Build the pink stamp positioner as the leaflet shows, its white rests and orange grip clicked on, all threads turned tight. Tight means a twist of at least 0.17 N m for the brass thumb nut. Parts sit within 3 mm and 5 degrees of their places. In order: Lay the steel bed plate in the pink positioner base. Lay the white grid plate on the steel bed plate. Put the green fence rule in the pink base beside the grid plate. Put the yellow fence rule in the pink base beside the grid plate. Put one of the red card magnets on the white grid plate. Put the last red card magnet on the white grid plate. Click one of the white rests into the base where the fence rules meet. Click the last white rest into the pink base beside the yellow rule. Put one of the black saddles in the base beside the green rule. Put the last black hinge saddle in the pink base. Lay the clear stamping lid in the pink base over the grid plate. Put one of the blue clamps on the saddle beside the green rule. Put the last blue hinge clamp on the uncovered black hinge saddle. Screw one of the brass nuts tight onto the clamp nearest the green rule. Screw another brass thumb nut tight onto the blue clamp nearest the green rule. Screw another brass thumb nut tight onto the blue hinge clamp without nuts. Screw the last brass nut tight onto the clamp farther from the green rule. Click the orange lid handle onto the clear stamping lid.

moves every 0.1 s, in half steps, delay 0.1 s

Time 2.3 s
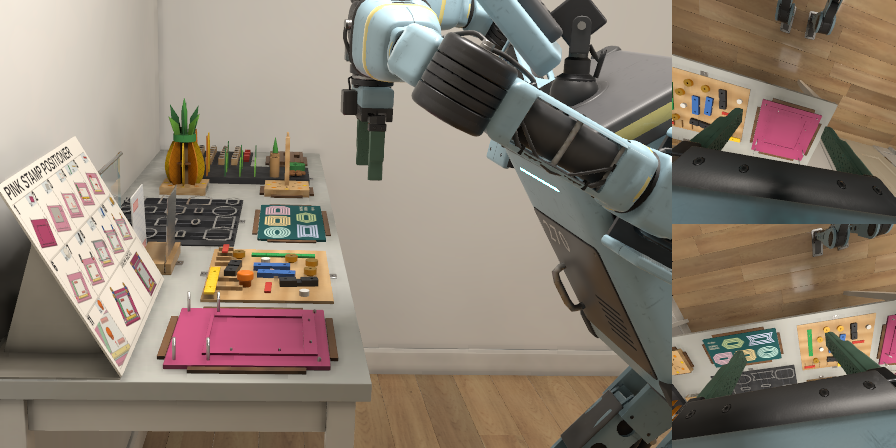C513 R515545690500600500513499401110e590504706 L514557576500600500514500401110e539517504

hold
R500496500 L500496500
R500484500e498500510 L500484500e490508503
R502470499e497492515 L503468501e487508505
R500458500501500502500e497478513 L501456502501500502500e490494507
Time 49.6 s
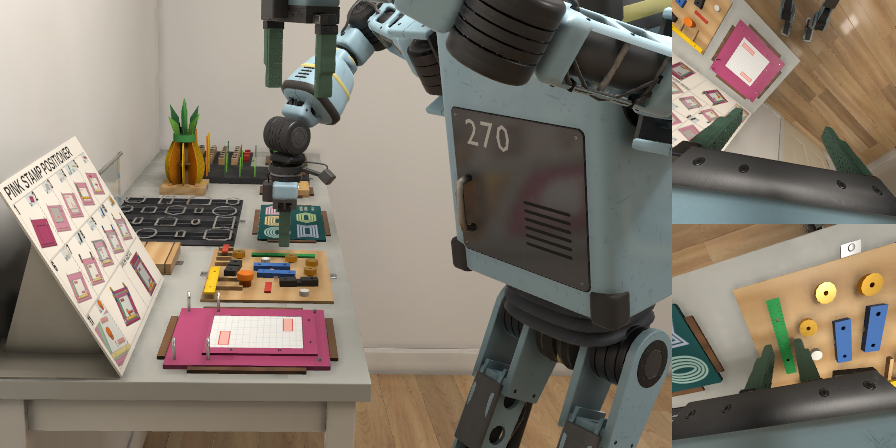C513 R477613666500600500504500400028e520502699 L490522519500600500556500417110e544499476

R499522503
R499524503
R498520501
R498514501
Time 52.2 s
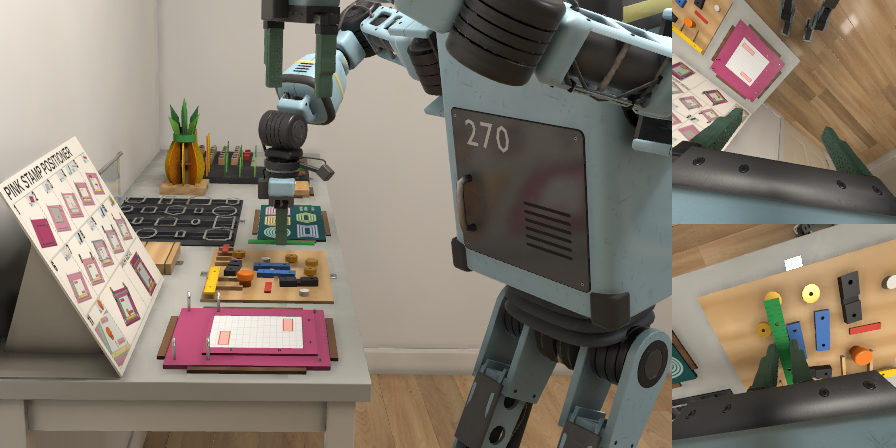C513 R476607646500600500504500400017e515506697 L490522519500600500556500417110e544499476

R500498390499498498500
R499500393
R498500391
R498502391
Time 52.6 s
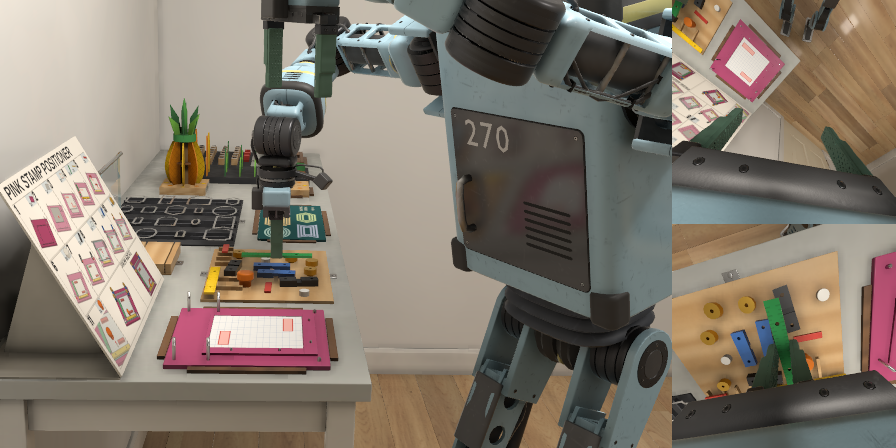C513 R476607622501600500505500400017e499516690 L490522519500600500556500417110e544499476

R498502391
R498502391e429546417
R498502391e432540411
R498502391501498502500e440538405
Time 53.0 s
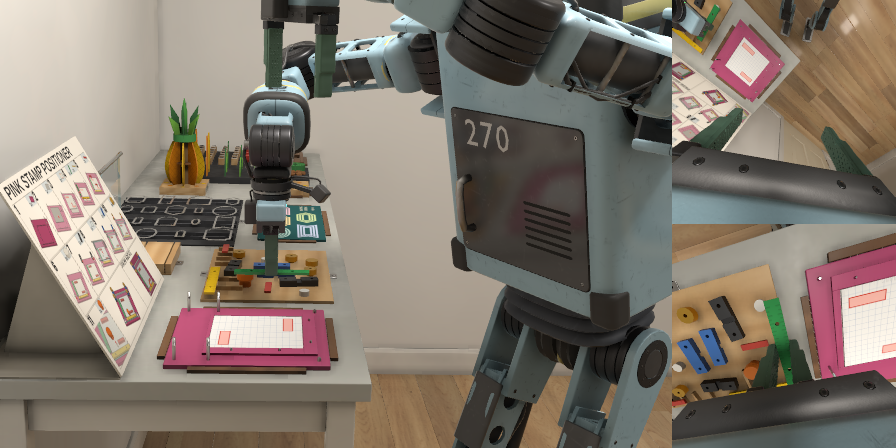C513 R476607598501600500505500400017e483528674 L490522519499600500556500417110e544499476

R501506392e449540400
R498502391e457534398
R499506393e464532397
R498506391e472526396
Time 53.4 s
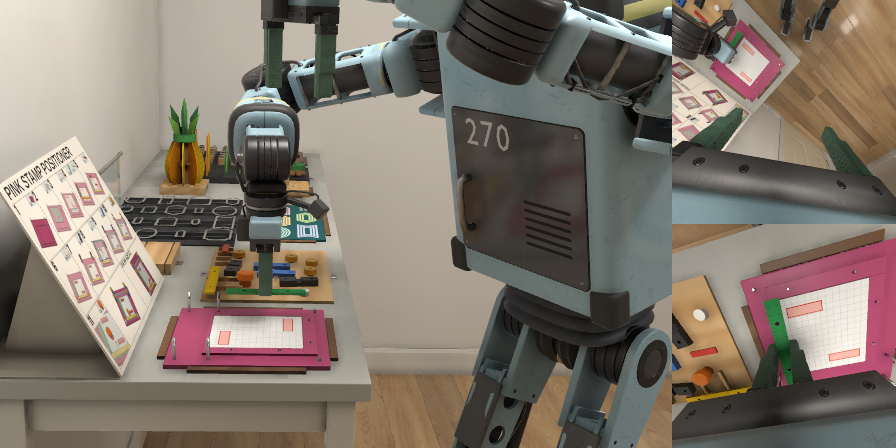C513 R476608574501600500506500400017e471536652 L489522519500600500556500417110e545499476

R498506391
R498508394498498501500
R499514409
R500516424
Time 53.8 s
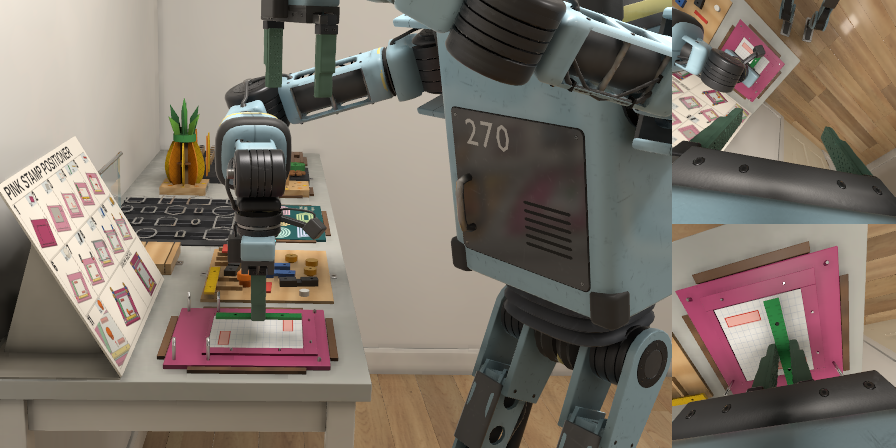C513 R476610551502600500506500400017e467542629 L490522519500600500556500417110e544499476

R500518451
R501518470
R501514488
R499508498
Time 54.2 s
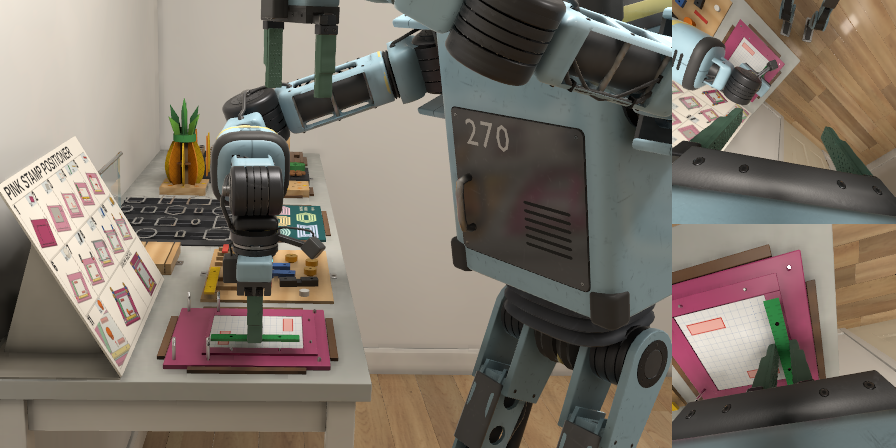C513 R476614541501600500507500400017e467545617 L490522519500600500556500417110e544499476

hold
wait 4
R500502500
R502504499
R502508499
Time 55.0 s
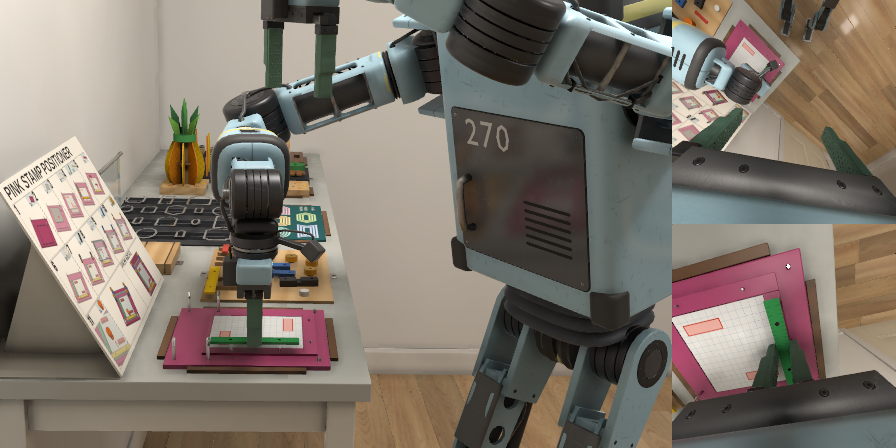C513 R476614541501600500506500400017e468546617 L490522519500600500556500417110e544499476

R502512499
R502512499
R500510500
R500506500
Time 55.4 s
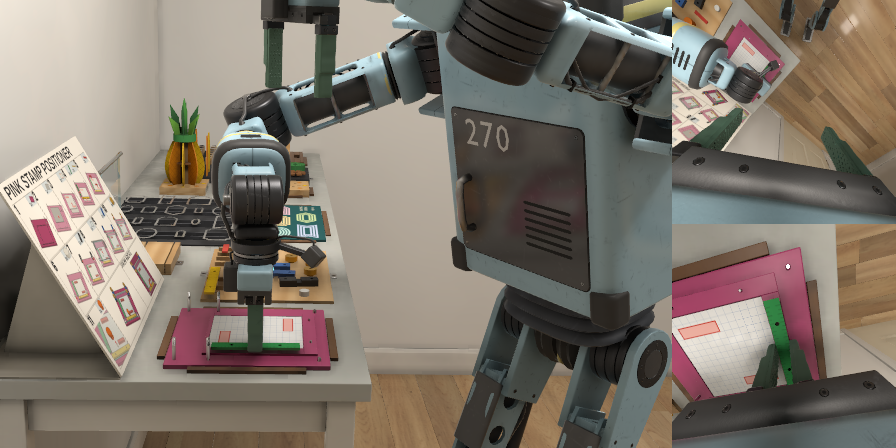C513 R476617541501600500506500400017e468547617 L489522519500600500556500417110e544499476

hold
R500500500
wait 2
R500500500500502500510
R500500500500502500508
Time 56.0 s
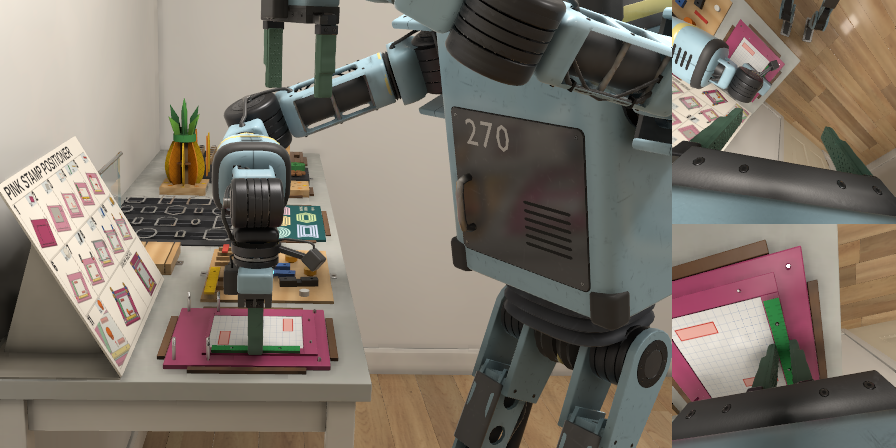C513 R476617541501600500507499400017e468547617 L489522519500600500556500417110e544499476

hold
hold
R500498500
R500492500
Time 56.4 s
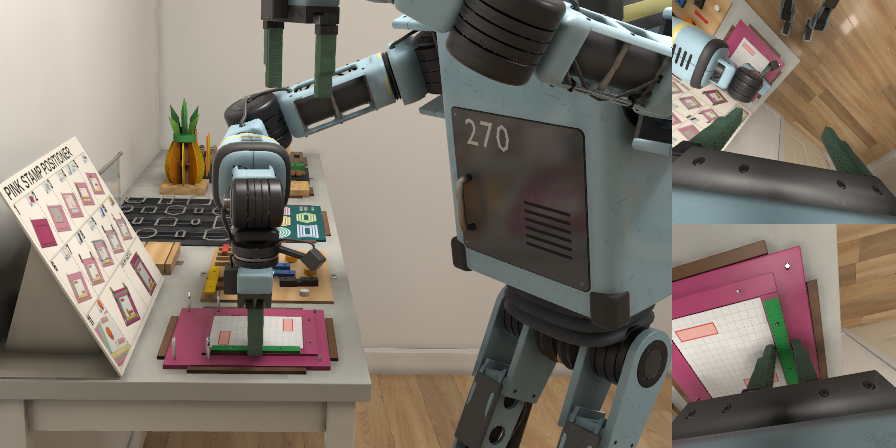C513 R476617541501600500506500400025e468547617 L490522519500600500556500417110e544499476

R496482506500494500500
R495470516500488500500e490476516
R488464533500476500500
R479462556500462500500
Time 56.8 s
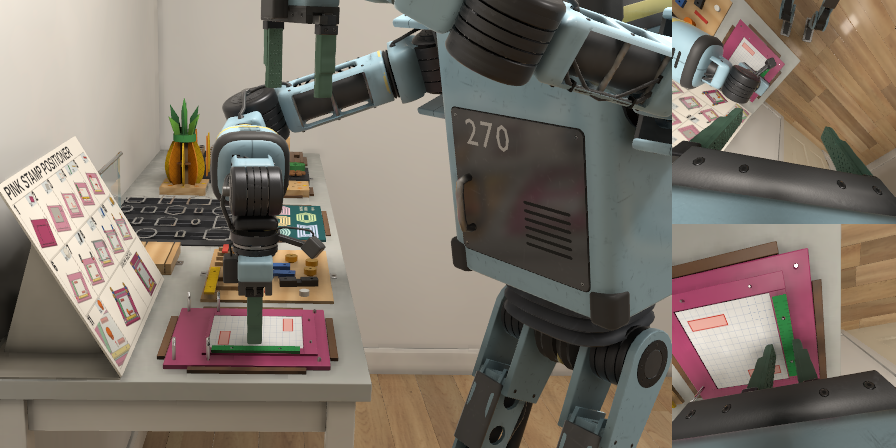C513 R476613543501600500512499401025e467545618 L489522519500600500556500417110e544499476

R473466574500450500503
R467472589500442500500
R465480599500438500500
R464486601502436499500
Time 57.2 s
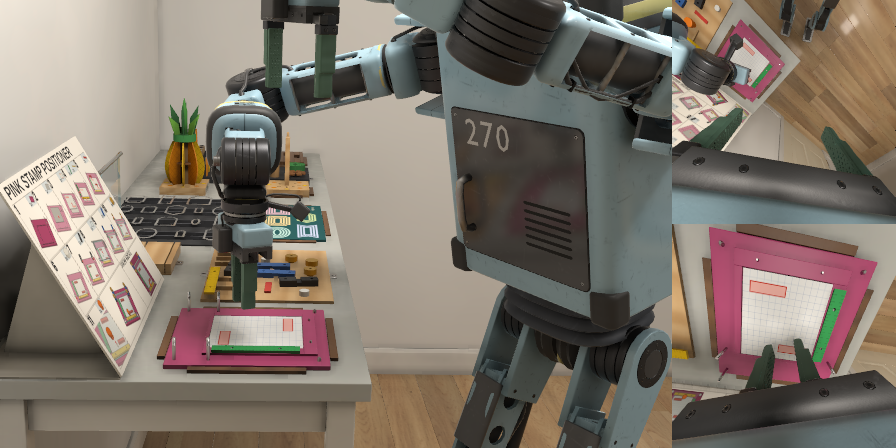C513 R469606561500600499549499413028e466538634 L489522519500600500556500417110e544499476

R463490604502434499500e522464592
R464492601500434500500e526464588
R464494601500434500500
R462498602502434499500
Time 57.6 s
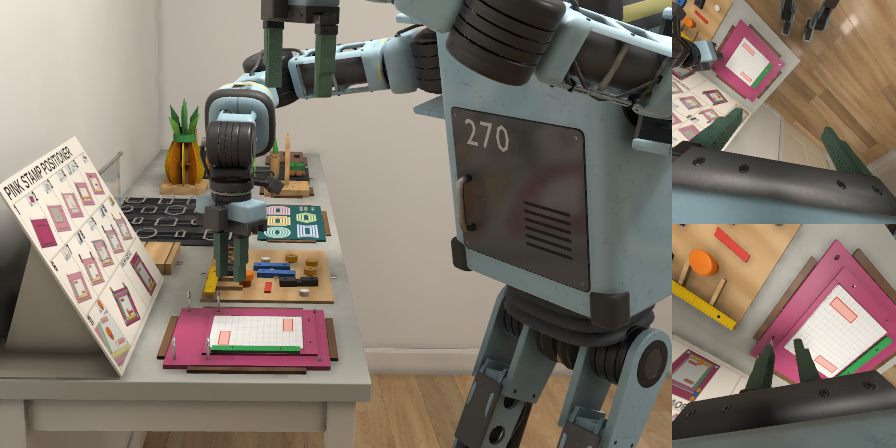C513 R461604583500600499585499447028e471530655 L489522519500600500556500417110e544499476

R462502602501436502500
R464508601501440502500
R467512593502448499500
R470518578502460499500
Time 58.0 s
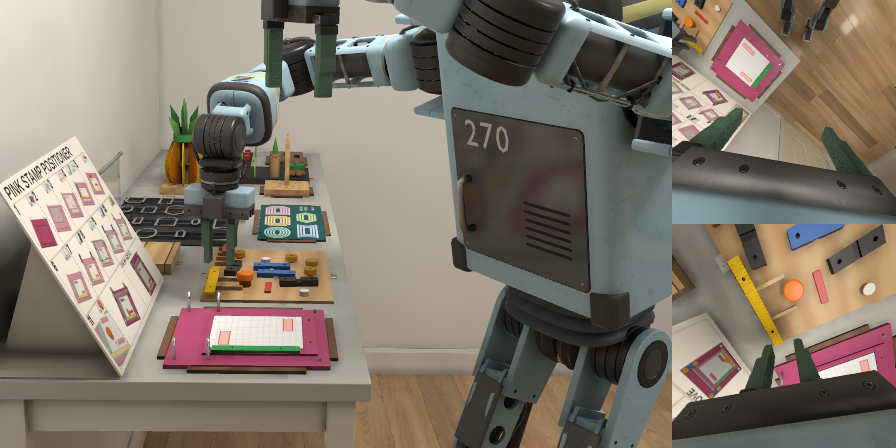C513 R453604605500600500600500490028e480525671 L490522519499600500556500417110e544499476

R478522558500474500500
R487520536500488500500
R493514517
R498510505
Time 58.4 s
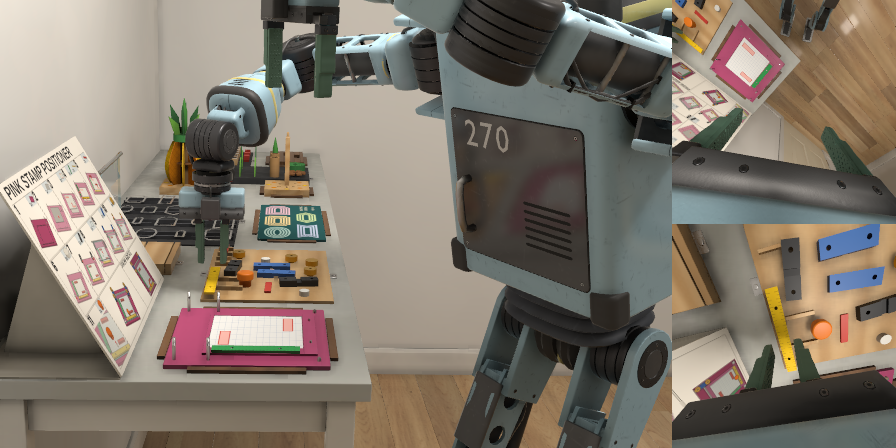C513 R449609616500600500600500506028e485524677 L490522519500600500556500417110e544499476

hold
R500502500
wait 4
R500504500
R500510500
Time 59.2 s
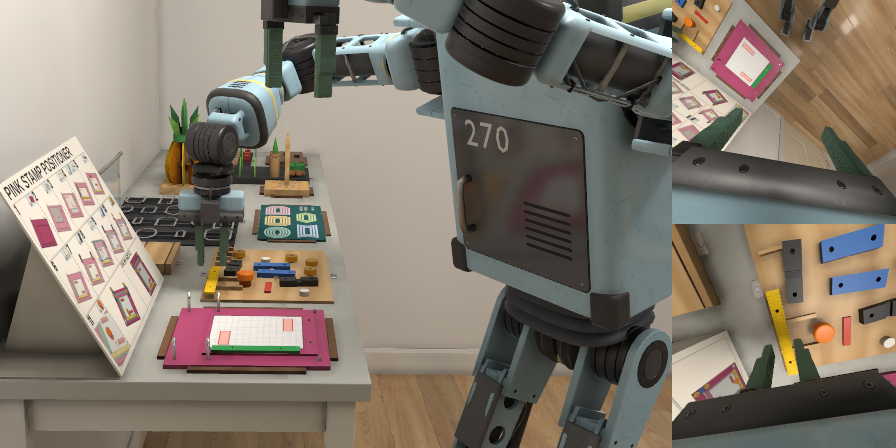C513 R448610616500600500600500506028e485524677 L489522519500600500556500417110e544499476

R500518500
R500524500
R501526502500498500500
R501522502
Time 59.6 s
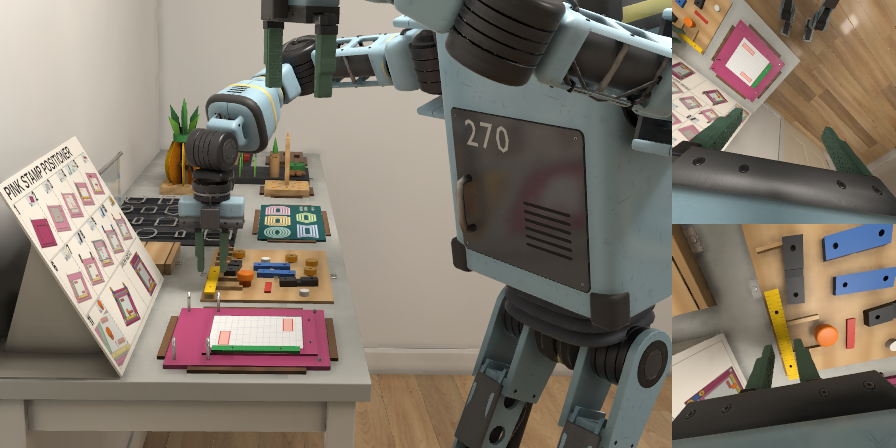C513 R448613616500600500600500506028e484525676 L490522519500600500556500417110e544499476

R500516500
R500510500
hold
hold
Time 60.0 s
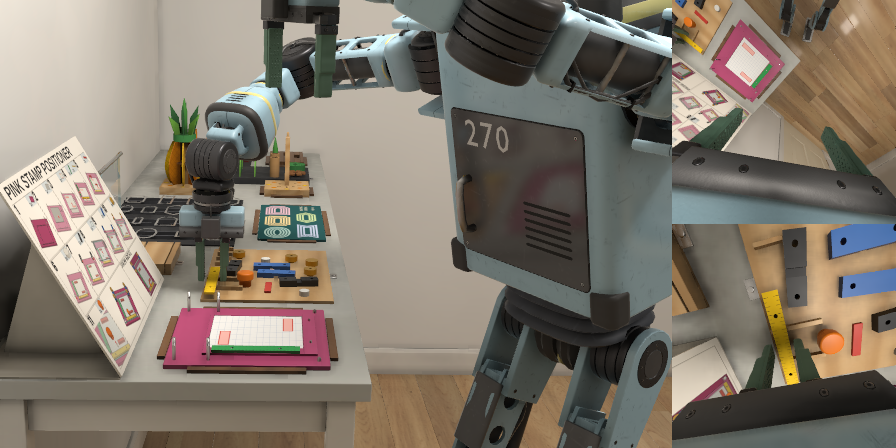C513 R449617617500600500600500507028e484526676 L490522519500600500556500417110e544499476

R500500500500500500495
hold
R500500500500500500495
hold
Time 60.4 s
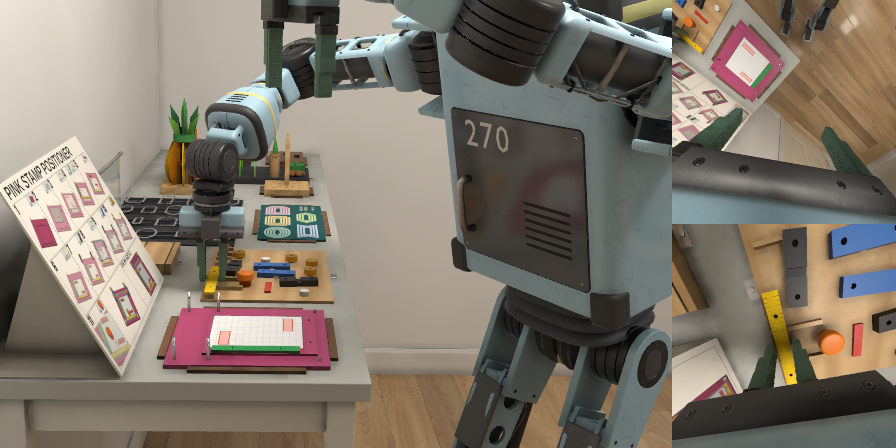C513 R449617617500600500600500507023e484526676 L490522519500600500556500417110e544499476

R500500500500500500495
hold
R500498500500500500495
R500494500
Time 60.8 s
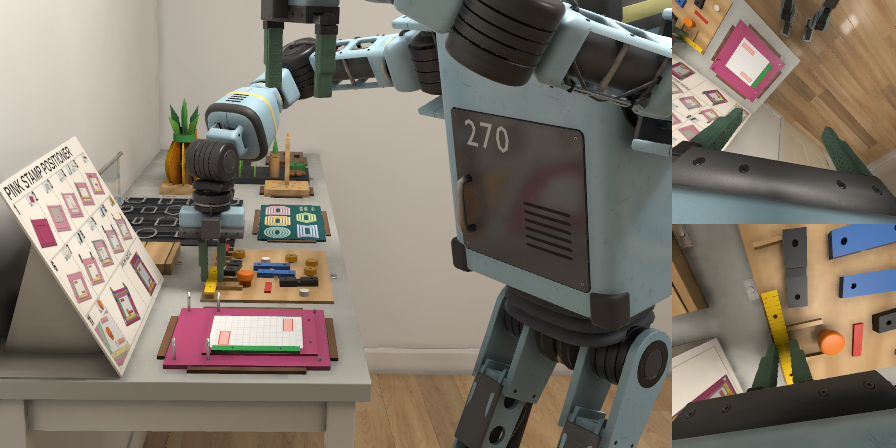C513 R449617617500600500600500507017e484526676 L490522519500600500556500417110e544499476

R501490497
R504482494
R510474488
R522470473
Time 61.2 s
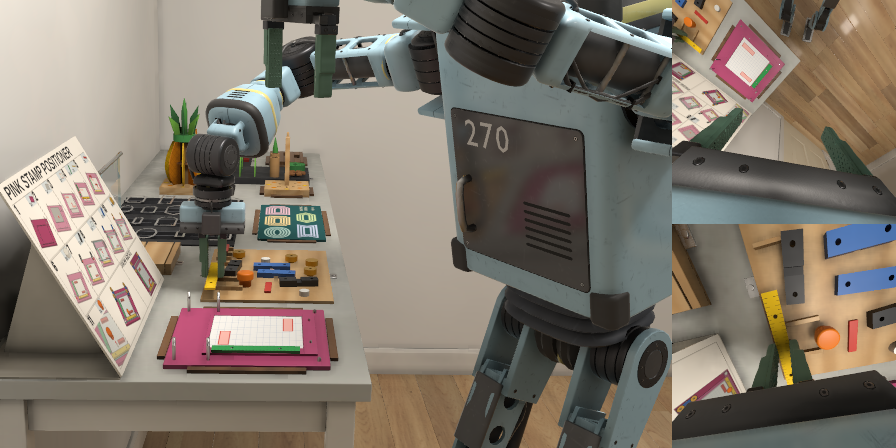C513 R449614616500600500600500507017e484526676 L489522519500600500556500417110e544499476

R536472457
R551478441e483498480
R559486430
R562492424
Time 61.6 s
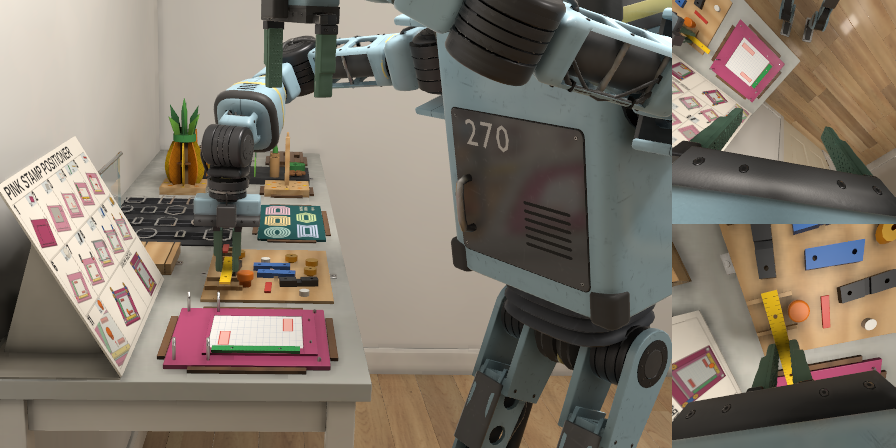C513 R458608605500600500600500507017e482525674 L490522519499600500556500417110e544499476

R566500422
R566500422499500498500
R566500422
R568502421e466524428
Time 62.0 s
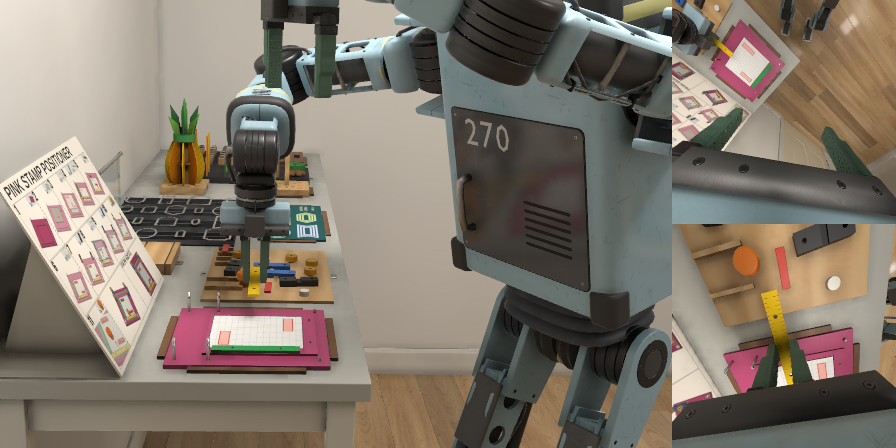C513 R472608588501600500600499507017e476529664 L489522519500600500556500417110e544499476

R566506422
R564508423
R561510426
R554514439
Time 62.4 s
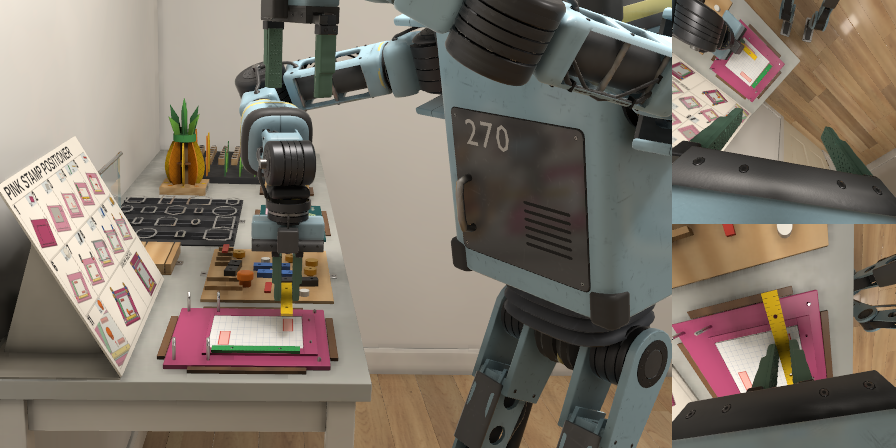C513 R487609571501600500600499507017e469536647 L489522519500600500556500417110e544499476

R541518452
R527520469
R514518484
R507512492
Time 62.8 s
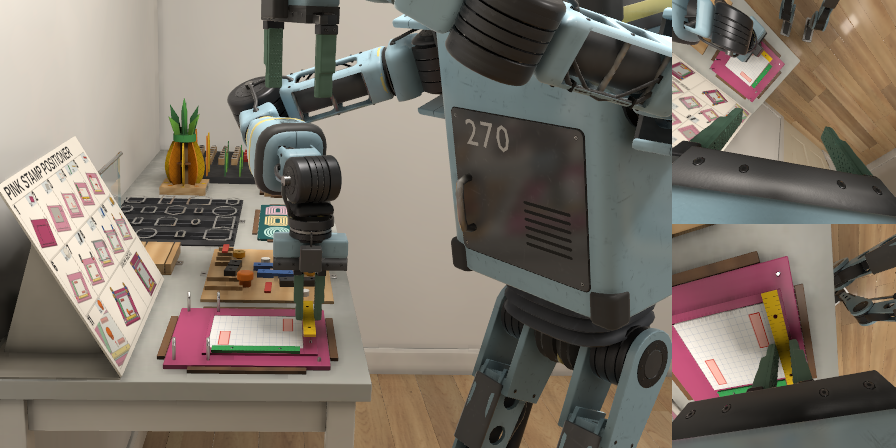C513 R495613562501600500600499507017e467542634 L490522519500600500556500417110e544499476

R501506497
R500504500
hold
hold
